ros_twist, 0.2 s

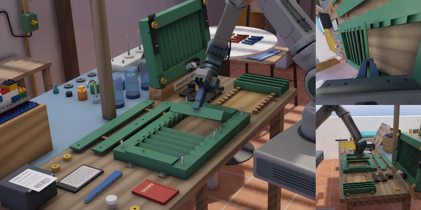R 510 51 869, -15 69 -71, 13 -70 -70, 7. Base. Camera -575 1304 1608, 65 -64 -40, -72 -69 -6

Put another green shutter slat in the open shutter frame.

twist: {linear: {x: -0.009, y: 0.067, z: -0.065}, angular: {x: -0.01, y: 0.08, z: 0.08}}
gripper: {position: 0.000}
cmd_vel: {linear: {x: 0.000, y: 0.000}, angular: {z: 0.00}}
